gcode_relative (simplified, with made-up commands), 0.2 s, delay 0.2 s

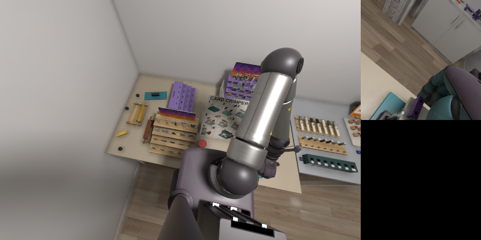R 153 -260 91, 0 -1 -100, -99 -10 0, 20, tips 15 22 124, 15 68 126, 7 45 62, -10 42 56, -22 42 51. Base. Camera 2 165 881, 42 8 -90, 19 -98 0

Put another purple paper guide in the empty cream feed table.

G91 G1 X-0.1 Y0.4 Z-4.2 A0.0 B0.0 C0.0 S4.4
